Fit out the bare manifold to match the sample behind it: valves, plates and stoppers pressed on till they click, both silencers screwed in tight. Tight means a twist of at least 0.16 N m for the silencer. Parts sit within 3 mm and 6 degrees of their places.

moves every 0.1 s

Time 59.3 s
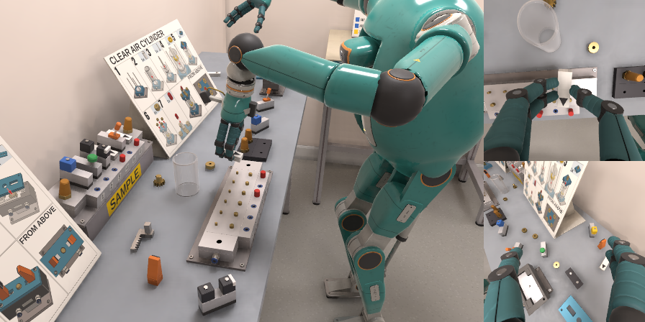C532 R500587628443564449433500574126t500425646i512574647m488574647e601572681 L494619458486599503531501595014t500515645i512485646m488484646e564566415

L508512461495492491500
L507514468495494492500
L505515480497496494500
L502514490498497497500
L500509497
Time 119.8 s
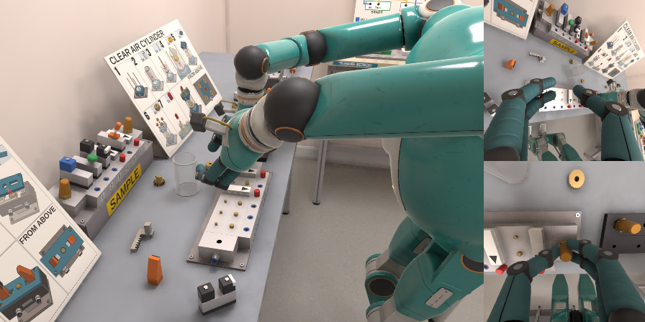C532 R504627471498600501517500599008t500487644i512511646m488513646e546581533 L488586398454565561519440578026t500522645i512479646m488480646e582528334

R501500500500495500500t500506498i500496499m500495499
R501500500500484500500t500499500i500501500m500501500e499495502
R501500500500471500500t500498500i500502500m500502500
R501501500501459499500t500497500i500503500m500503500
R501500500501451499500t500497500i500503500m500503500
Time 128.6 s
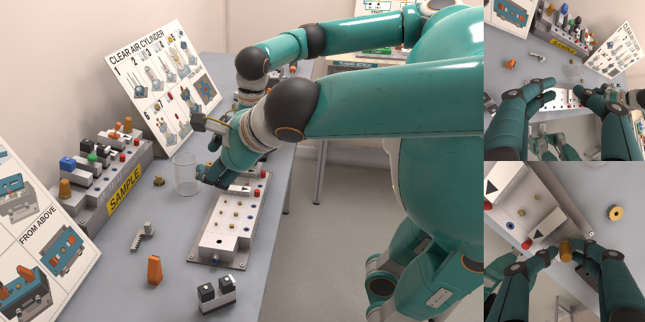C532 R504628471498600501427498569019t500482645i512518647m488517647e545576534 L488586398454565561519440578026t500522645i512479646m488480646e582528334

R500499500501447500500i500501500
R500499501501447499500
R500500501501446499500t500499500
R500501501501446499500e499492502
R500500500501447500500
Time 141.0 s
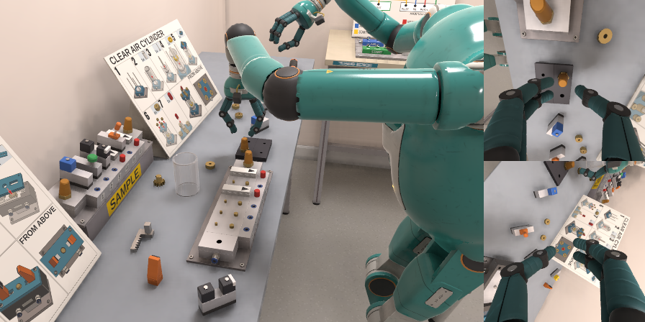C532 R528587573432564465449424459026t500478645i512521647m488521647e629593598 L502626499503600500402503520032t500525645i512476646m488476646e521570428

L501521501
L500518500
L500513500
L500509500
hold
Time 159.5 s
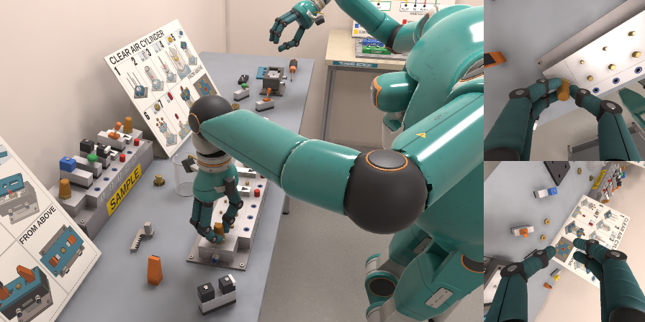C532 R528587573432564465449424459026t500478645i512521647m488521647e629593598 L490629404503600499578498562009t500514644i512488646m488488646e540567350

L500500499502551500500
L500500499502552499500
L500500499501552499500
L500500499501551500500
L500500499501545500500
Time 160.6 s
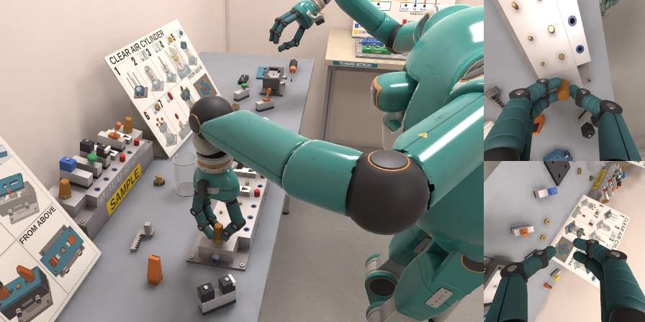C532 R529587573432564465449424459026t500478645i512521647m488521647e629593598 L490629404502600500581498442009t500514644i512488646m488488646e540567349

L500500500500496499500t500499500i500501500m500501500
L500500500500484499500t500501500i500499500m500498500
L500500500499471500500t500503500i500498500m500497500
L501500500499459500500t500503500i500497500m500497500
L500500501499451500500
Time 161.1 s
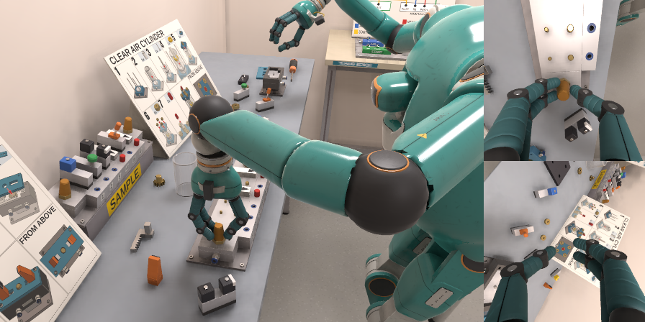C532 R529587573432564465449424459026t500478645i512521647m488521647e629593598 L490629404503600500597497478015t500517645i512485646m488485646e540567350

L500500500499448500500t500500499i500498500e500497501
L500500501499447500500i500498500m500499500
L500499501499446500500t500501500i500498500m500498500
L500502501499446500500m500498500
L499500500498447500500t500502501i500499500m500498500
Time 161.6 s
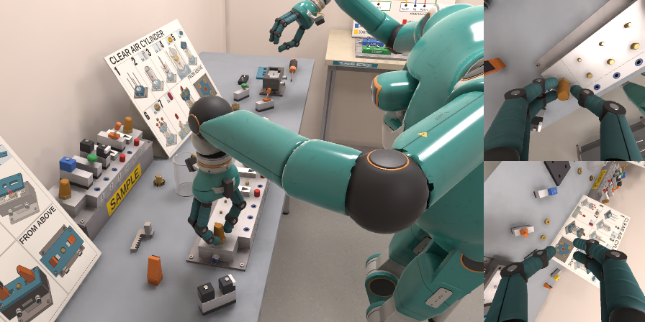C532 R528587573432564465449424459026t500478645i512521647m488521647e629593597 L490629404503600500572498569019t500518645i512482646m488483646e540567350

L499500501498447500500i500499500
L499499501499446501500
L500500500499446501500
L500500500499447500500t500501500
L499500500499447500500
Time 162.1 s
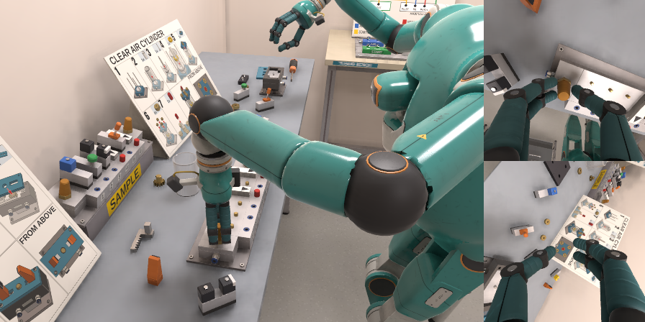C532 R529587573432564465449424459026t500478645i512521647m488521647e629593598 L490629404503600500481501598021t500519645i512481646m488481646e540567350

L499500500499446500500
L499500500499446500500
L500500500499447500500
L500500499499447500500
L500500499499446500500e499498500
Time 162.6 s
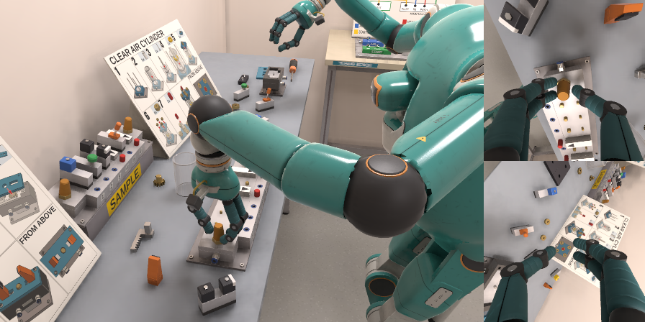C532 R529587573432564465449424459026t500478645i512521647m488521647e629593598 L489629404502600500407502537022t500520645i512481646m488481646e540568350

L500500499499446499500
L500500499499447499500
L499499499498447500500
L500501499498446500500
L501501500499446500500
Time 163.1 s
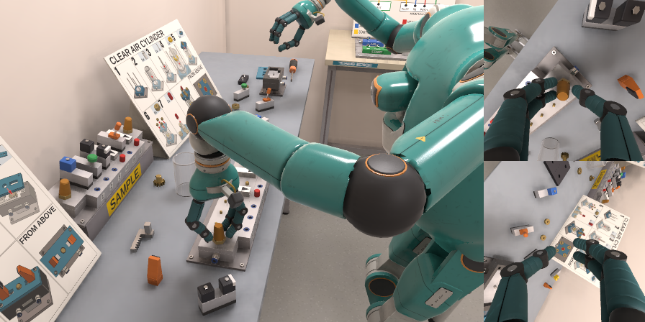C532 R529587573432564465449424459026t500478645i512521647m488521647e629593598 L489629404503600500418502442022t500520645i512481646m488481646e540568350

L501500500499446500500
L500499499499447500500
L500500500499447500500
L501500500499448500500
L501500500499455500500
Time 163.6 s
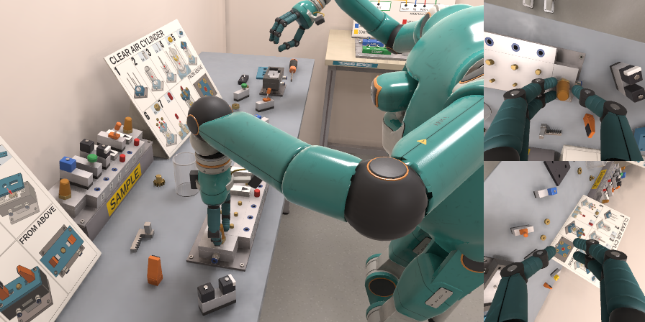C532 R528587573432564465449424459026t500478645i512521647m488521647e629593598 L490629403503600500504500400022t500520645i512481646m488481646e540569350

L501500500499464500500
L500500500499479500500
hold
L500500500
hold
Lt500497500i500504500m500504500
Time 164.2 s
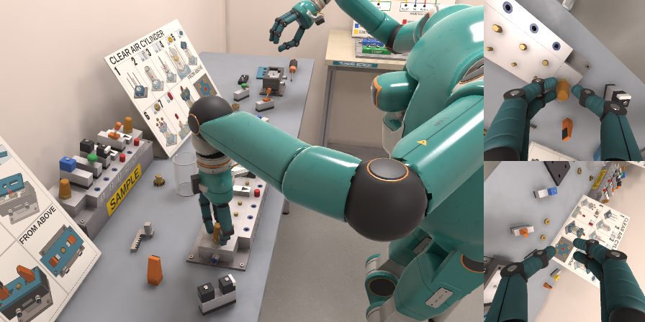C532 R529587573432564465449424459026t500478645i512521647m488521647e629593598 L490629403503600500537499407022t500520645i512481646m488481646e540569350

Lt500496500i500505500
L499500500t500496500m500505500
Lt500496500i500505500m500505500
Lt500496500i500500499m500505500
L500500500500501500500t500499500i500501500m500501500
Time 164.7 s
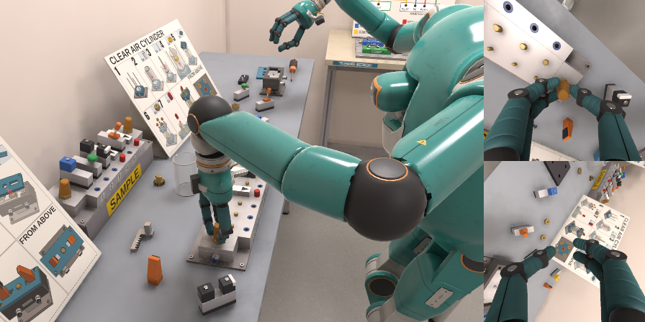C532 R529587573432564465449424459026t500478645i512521647m488521647e629593598 L490629403503600500536499407013t500516646i512485647m488487647e540569350

L500500500500503500500t500491496i500508497m500507497
L500500500500509500500t500484492i500514494m500513494
L500500500501515500500t500483492i500514494m500513494
L500500500501526500500i500514495m500513495
L499500500501536500500m500513494e499496501
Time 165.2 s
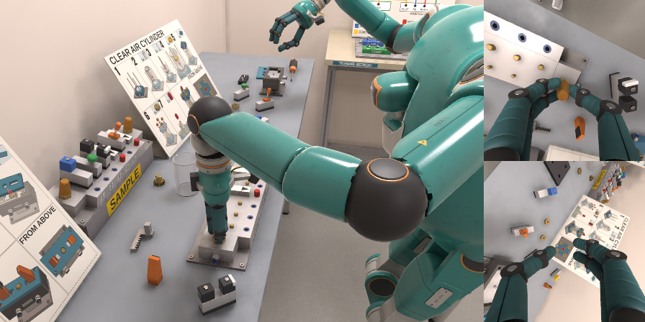C532 R529587573432564465449424459026t500478645i512521647m488521647e629593598 L490629403503600500506500400010t500514645i512487646m488488646e540569350

L499500500501544500500t500483492m500514494
L499500500501549500500i500514494
L499500501501551500500t500482491
L500500501501552500500i500515494m500514494
L500500501501552500500t500481491
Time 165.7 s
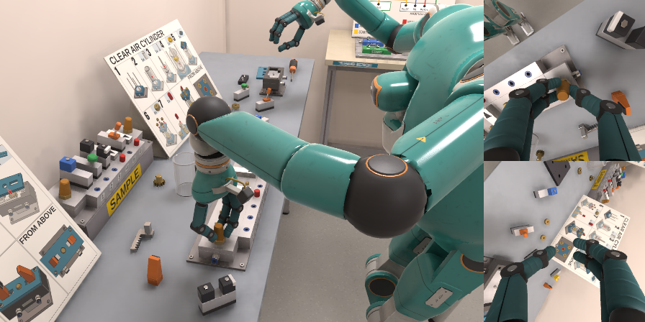C532 R528587573432564465449424459026t500478645i512521647m488521647e629593598 L489629404503600500424502435009t500514645i512488646m488488646e540568350

L500500501501552500500m500515494
L500500501501552500500i500516493
L500500501501552500500t500480490m500515493
L500500501501552500500t500479489i500517492m500516492
L500500500501552500500t500477488i500519491m500518491
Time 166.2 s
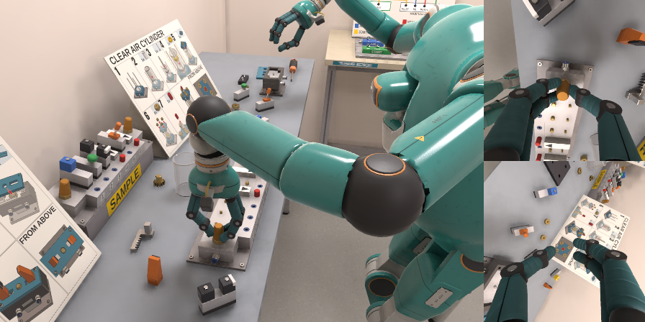C532 R529587573432564465449424459026t500478645i512521647m488521647e629593598 L489629404503600500403503525009t500514644i512488646m488488646e540568350

L500500500501552500500i500518492m500518492
L501500500501551500500
L501500500502551500500
L501500500502552500500
L500500500501552500500
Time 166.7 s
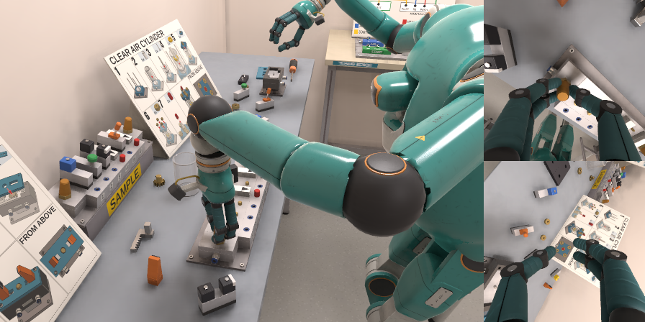C532 R528587573432564465449424459026t500478645i512521647m488521647e629593598 L490629404503600500465501594008t500514644i512488646m488489646e540568350

L500500500501552500500
L500500500501552500500
L500500499502552500500
L500500499502552500500
L500500499501552500500e500495499
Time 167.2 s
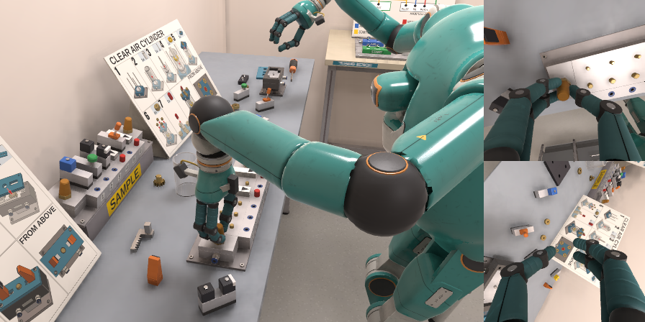C532 R529587573432564465449424459026t500478645i512521647m488521647e629593598 L490629404502600500557499582009t500514644i512488646m488489646e540568350

L500500499501552500500
L500500499501552499500
L500500499501551499500
L500500499502551499500
L499500499502552499500
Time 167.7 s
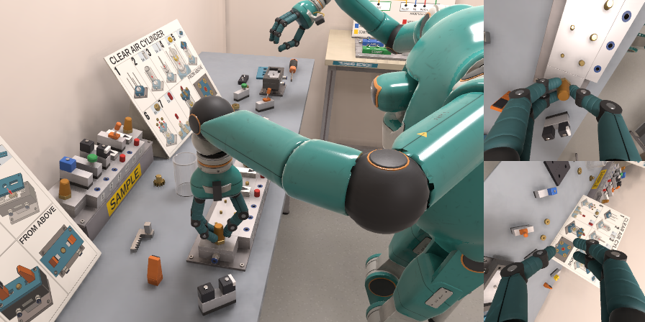C532 R529587573432564465449424459026t500478645i512521647m488521647e629593598 L490629404503600500600497500009t500514645i512488646m488489646e540566350

L499501499501551500500
L499501500501544500500
L500500500501535499500
L500500500500521499500
hold
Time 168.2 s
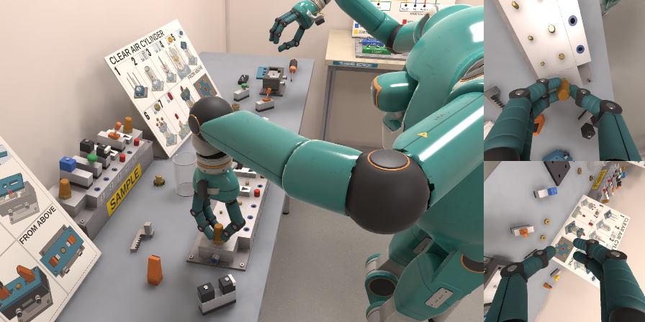C532 R528587573432564465449424459026t500478645i512521647m488521647e629593598 L490629404503600500581498441009t500514645i512488646m488489646e540566349

hold
hold
L500500500500499500500t500488495i500509496m500509496
L500500500500496500500t500501500i500501500m500501500
L500500500500484499500t500501500i500498500m500498500
L500501500499471499500t500502500i500497500m500497500
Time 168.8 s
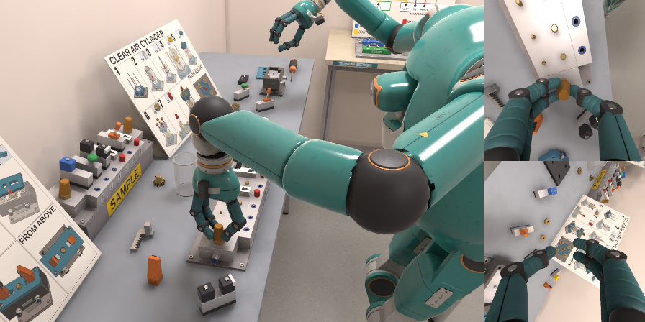C532 R529587573432564465449424459026t500478645i512521647m488521647e629593598 L490629404503600500587498450012t500516645i512487646m488487646e540566349

L500501501499459500500t500503500i500496500m500496500
L500500501499451500500
L500500501499448500500
L500500501499447500500i500498500m500498500
L500500501499446500500m500498500
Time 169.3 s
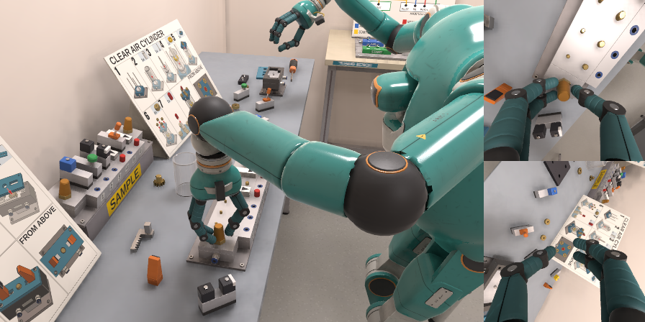C532 R529587573432564465449424459026t500478645i512521647m488521647e629593598 L490629404503600500594497535019t500519645i512483646m488483647e540567350

L500500500499446500500t500501500m500498500e500497501
L499500500498446500500i500499500
L499499500498446500500
L500502501499447500500
L499500501499447501500
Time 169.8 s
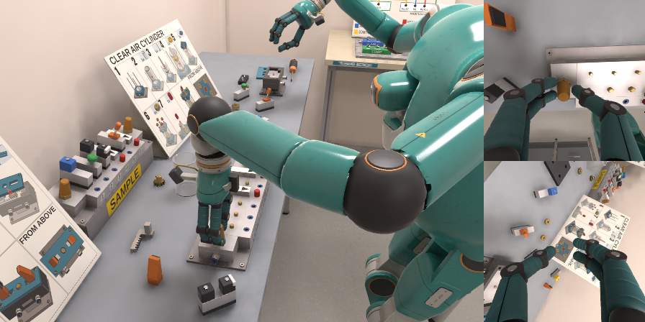C532 R528587573432564465449424459026t500478645i512521647m488521647e629593597 L490629404503600500521499598021t500520645i512481646m488481647e540567350

L499499500499446500500
L500500500499446500500
L500500500499447500500
L499500500498447500500
L499500499498446500500
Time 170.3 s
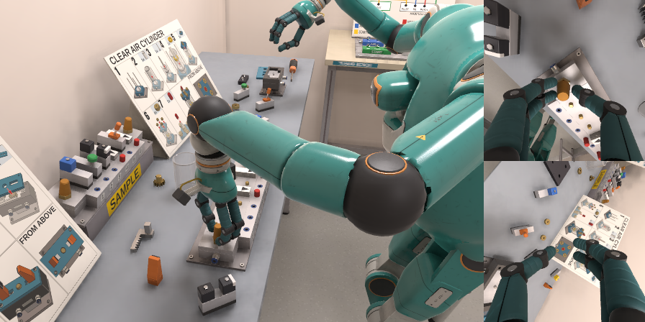C532 R529587573432564465449424459026t500478645i512521647m488521647e629593597 L489629404503600500429502571022t500520645i512481646m488481647e540568350

L499500499499446500500
L500500499499446500500
L500500499499446500500
L500500499499447500500
L500500499499447500500e500497499
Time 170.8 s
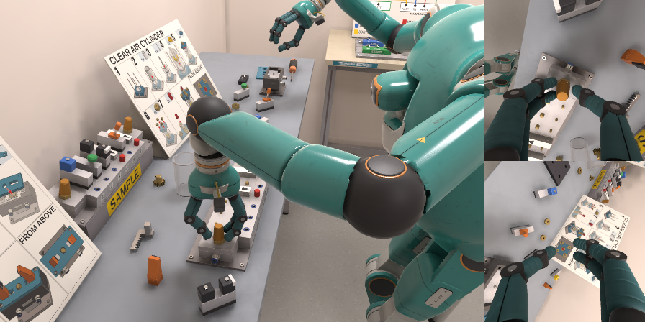C532 R529587573432564465449424459026t500478645i512521647m488521647e629593597 L489629404503600500402503478022t500520645i512481646m488481647e540569350

L500500500499446500500
L501500500499446500500
L501500500499446500500
L501500499498447500500
L501500500499447500500
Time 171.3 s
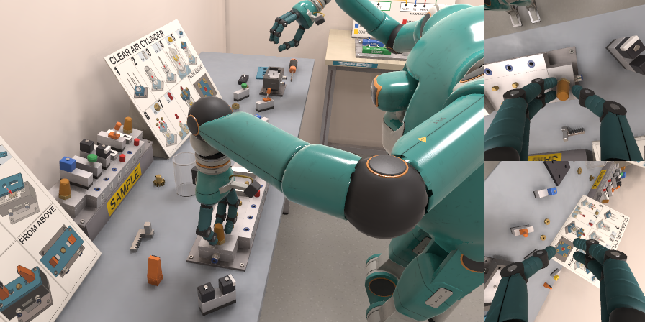C532 R529587573432564465449424459026t500478645i512521647m488521647e629593598 L490629403502600500466501406022t500520645i512481646m488481647e540568350

L501500500499448500500
L500500500499454500500
L500500500499464500500
L500500500500480500500
L500500500500493500500
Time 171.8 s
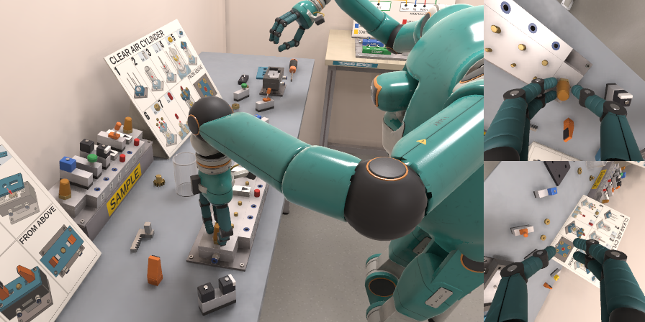C532 R528587573432564465449424459026t500478645i512521647m488521647e629593598 L490629403503600500536499407022t500520645i512481646m488481647e540569350

hold
hold
Lt500497500i500504500m500504500
Lt500496500m500505500
Lt500496500i500504500m500505500
L500500500500501500500t500496500i500505500m500505500
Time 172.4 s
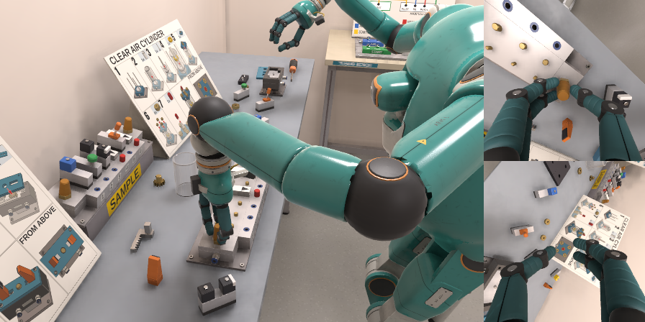C532 R529587573432564465449424459026t500478645i512521647m488521647e629593598 L490629403503600500537499407015t500517645i512484646m488485647e540569350

L500500500500502500500t500501500m500505500
L500500500500503500500t500496499i500503499m500503499
L500500500500508500500t500487494i500509496m500509496
L500500500501515500500t500477489i500516493m500516492
L500500500501526500500t500476487i500518492m500518491
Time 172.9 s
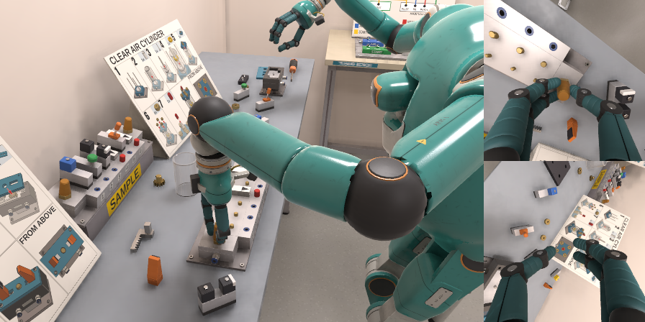C532 R528587573432564465449424459026t500478645i512521647m488521647e629593598 L490629404503600500525499403011t500515645i512487646m488488646e540569350

L500500500501536500500t500478490i500516493m500517493
L500500500500544500500t500484493i500513495m500513495
L500500500500549500500m500513494
L500500501501551500500
L500500501501552499500t500483492i500514494m500514493
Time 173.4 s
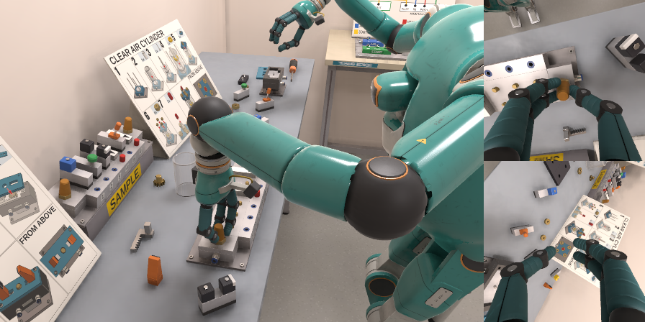C532 R528587573432564465449424459026t500478645i512521647m488521647e629593598 L489629404503600500447502415010t500514645i512487646m488488646e540569350

L500500501501552500500t500484493i500513495m500513495
L500500501501552500500t500481491i500514494m500515493
L500500501501552500500t500479490i500516493m500517493
L500500501501552500500t500483492i500514494m500514494
L500500500501552500500t500480490i500516493m500515493
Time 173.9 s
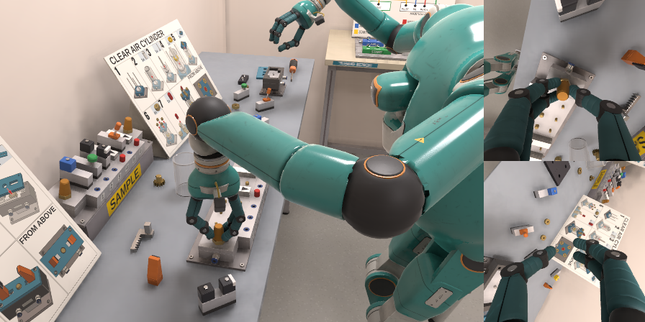C532 R528587573432564465449424459026t500478645i512521647m488521647e629593598 L489629404503600500400503496010t500514645i512487646m488488646e540569350

L501500500501552500500t500478489i500517492m500517492e500495499
L501500500501552501500t500477488i500518491m500518491
L501500500501552500500t500482492i500514494m500514494
L501500500502552500500
L501500500502552500500t500483492m500513494
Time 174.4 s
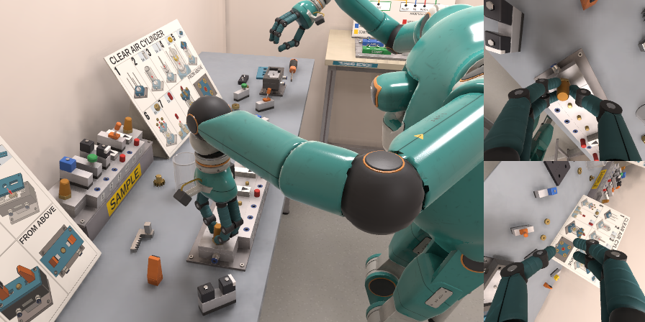C532 R528587573432564465449424459026t500478645i512521647m488521647e629593598 L490629404503600500440502580010t500514645i512487646m488488646e539567350

L501500500501552500500t500484493i500513495
L501500500501551500500m500512495
L501500500502551500500
L501501500502552500500
L500501500501552500500
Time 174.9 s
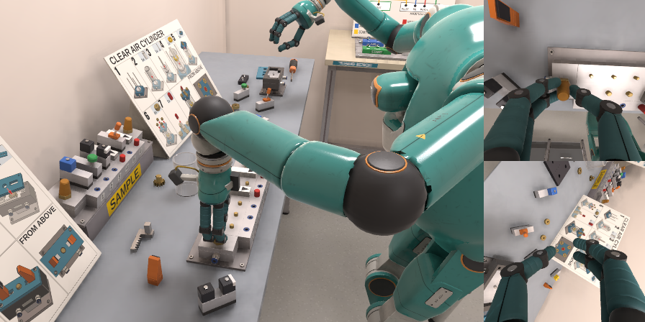C532 R528587573432564465449424459026t500478645i512521647m488521647e629593598 L490629404502600500531500595010t500514645i512487646m488488646e540567350

L500501499501552499500t500482492i500514494m500513494
L500501499502552499500t500480490i500515493m500515493
L500501499502552499500t500477488i500517492m500517492
L500501499501552500500t500476488i500518492m500518492
L500501500501552500500
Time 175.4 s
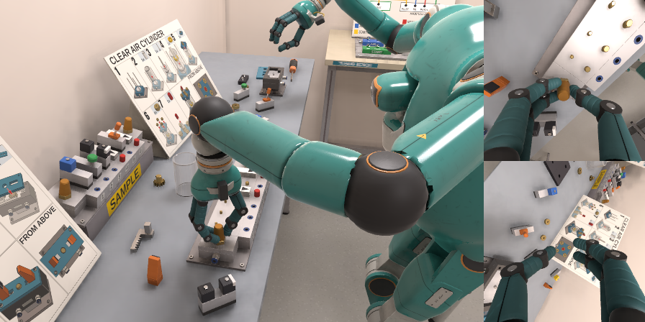C532 R529587573432564465449424459026t500478645i512521647m488521647e629593598 L490629404502600500596498528009t500514645i512488646m488489646e540567350

L500501499501552499500
L500501499502551499500
L500501500501544499500
L500501500501535499500
L500501500501520499500
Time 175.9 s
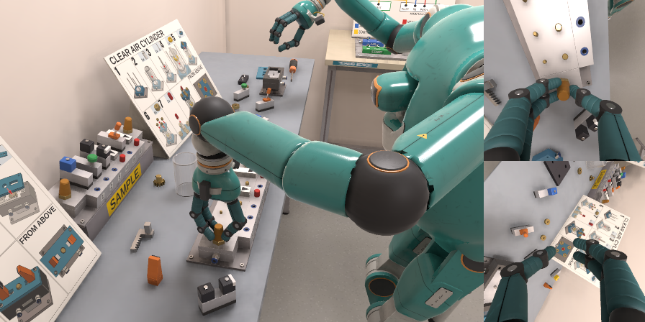C532 R529587573432564465449424459026t500478645i512521647m488521647e629593598 L490629404502600500585498447009t500514645i512488646m488488646e540567350

L500501500500507499500
hold
hold
L500501500500499500500t500488495i500509497m500509497
L500501500500495500500t500499500i500501500m500501500
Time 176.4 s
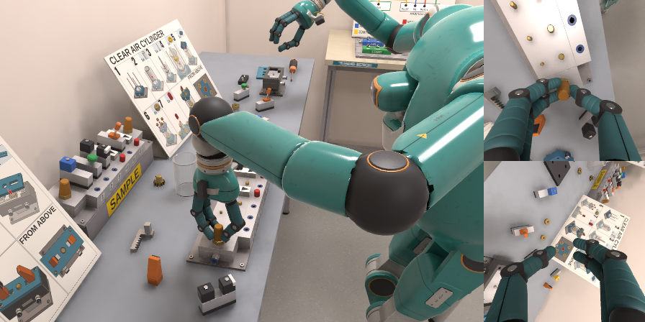C532 R529587573432564465449424459026t500478645i512521647m488521647e629593598 L490629404502600500581498441009t500514645i512488646m488488646e540567350

L500501500500484499500t500501500i500498500m500498500e500497500
L500501500500471499500t500503500i500497500m500497500
L500501500499458500500t500503500i500496500m500497500
L501500501499450500500i500497500
L500499501499447500500m500498500
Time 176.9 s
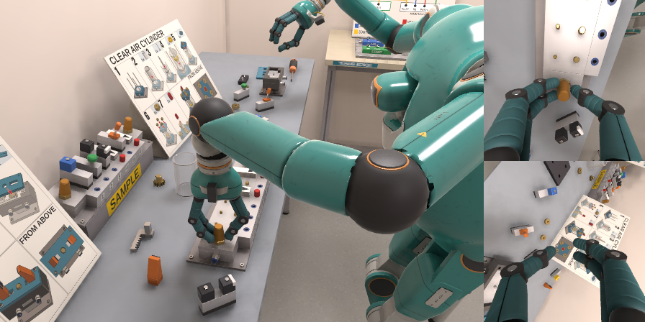C532 R528587573432564465449424459026t500478645i512521647m488521647e629593598 L490630404503600500600497496017t500518645i512484646m488484647e540566350

L500500501499447500500i500498500m500497500
L500500501499446500500t500501500
L500500501499446500500m500498500
L499500500499446500500t500501500i500499501
L499500500499446500500
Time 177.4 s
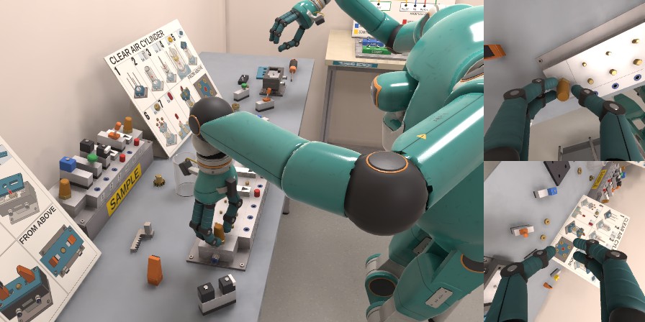C532 R529587573432564465449424459026t500478645i512521647m488521647e629593598 L490629404503600500557498582021t500519646i512482646m488482647e540567350

L499500500498447500500
L499500501498447500500
L499500501499446500500
L500500500499446500500
L500500500499446500500e500498500
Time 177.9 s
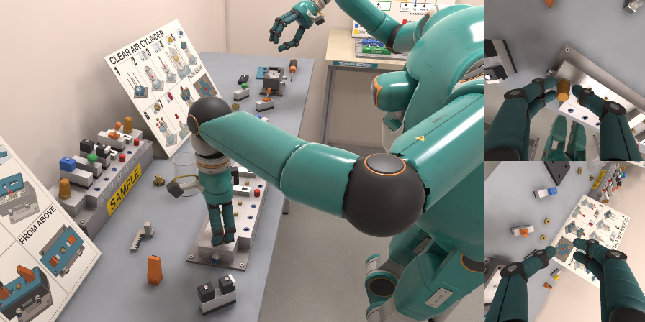C532 R528587573432564465449424459026t500478645i512521647m488521647e629593598 L490629404503600500462501592021t500520646i512481647m488481647e540568350

L499500500499447500500
L499500499499447500500
L500501499499446500500
L500500499498446500500
L500500499498446500500
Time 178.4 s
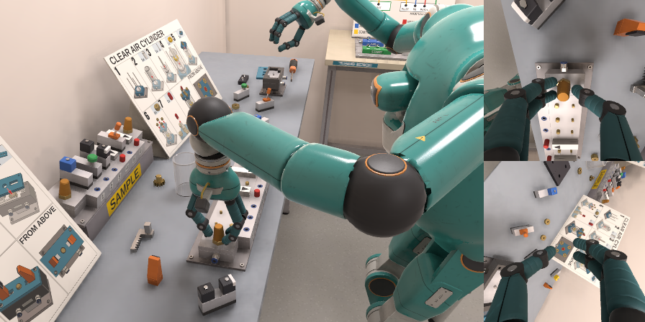C532 R528587573432564465449424459026t500478645i512521647m488521647e629593598 L489629404503600500402503517021t500520646i512481647m488481647e540568350

L500500500499447500500
L500500500499447500500
L500500499499446500500
L500501499499446500500
L501500499499446500500
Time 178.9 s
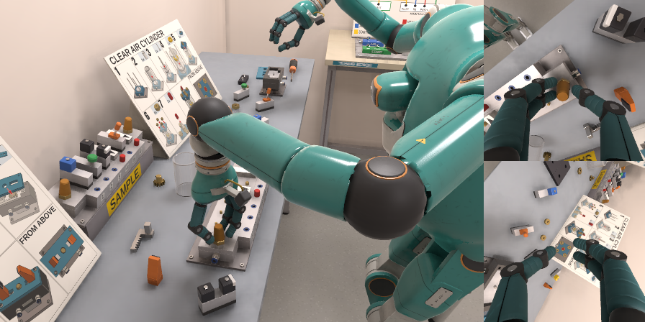C532 R529587573432564465449424459026t500478645i512521647m488521647e629593598 L489630404503600500432502427021t500520646i512481647m488481647e540569350

L501500500499446500500
L501500500499447500500e500497500
L501500500499448500500
L500499500499455500500
L500501500499464499500
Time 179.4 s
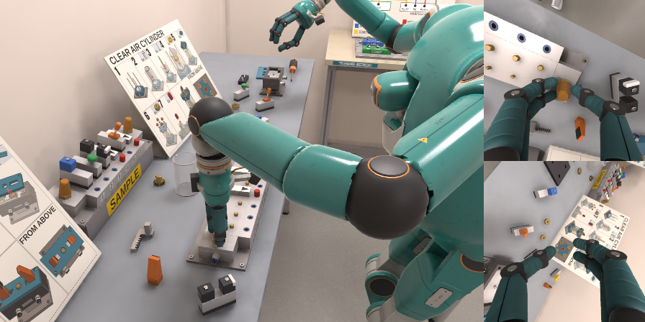C532 R529587573432564465449424459026t500478645i512521647m488521647e629593598 L490629403503600500520499402021t500520646i512481647m488481647e540569350

L500500500499479500500
L500500500500493500500
hold
hold
Lt500495500i500506500m500505500
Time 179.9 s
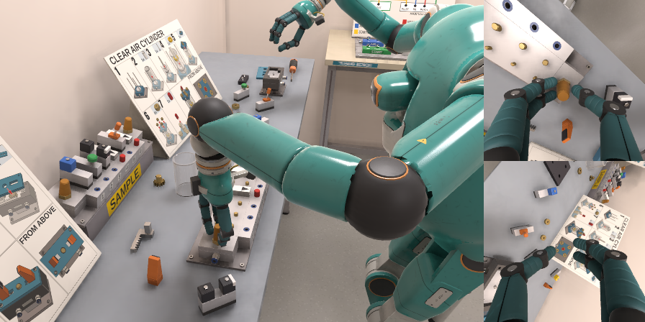C532 R529587573432564465449424459026t500478645i512521647m488521647e629593598 L490630403503600500538499407021t500520646i512481647m488481647e540569350

hold
Lt500495500i500506500m500505500
Lt500499500m500505500
L500500500500502500500i500501499m500505500
L500500500500504500500t500494498i500506498m500504499
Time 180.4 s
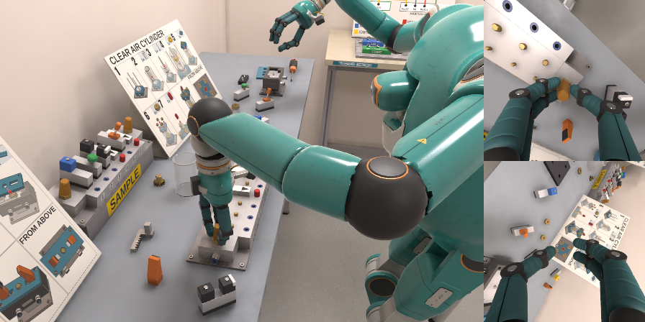C532 R529587573432564465449424459026t500478645i512521647m488521647e629593598 L490629404503600500536499407013t500517646i512486647m488487647e540569350

L500500500500508500500t500484493i500513495m500510495
L500500500500514500500t500480491i500515494m500513494
L500500500501526500500
L500500500501536500500i500515494
L500500500501544500500m500513494
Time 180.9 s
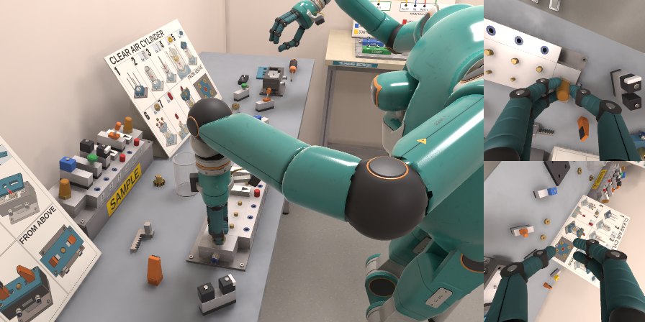C532 R528587573432564465449424459026t500478645i512521647m488521647e629593598 L490630403503600500499500400010t500514645i512487647m488488647e540569350

L500500501501549500500
L500500501501551500500
L500500501501552500500t500481491m500514494
L500500501501552500500t500478490i500517493m500516493
L500500501501552500500t500476488i500519492m500517492
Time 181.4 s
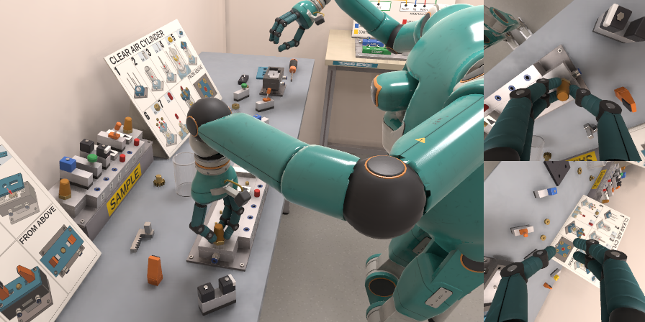C532 R528587573432564465449424459026t500478645i512521647m488521647e629593598 L489630404503600500419502441009t500514645i512487647m488488647e540569350

L500500501501552500500t500475487i500520491m500518491
L501500501501552500500
L501500501501552500500t500476487
L501500500501552500500t500478489i500519492m500517492
L501500500502552500500t500476487i500521490m500519491
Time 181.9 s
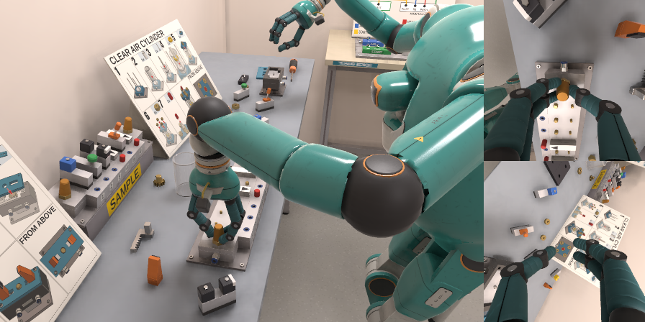C532 R528587573432564465449424459026t500478645i512521647m488521647e629593598 L489630404503600499406503534009t500514645i512487647m488488647e540568351

L501500500502552500500
L501500500501552500500t500478489i500519492m500517492
L501500500501552500500t500477488i500520491
L501500500501551500500t500476487m500518491
L501500500502550500500t500481491i500516493m500514493
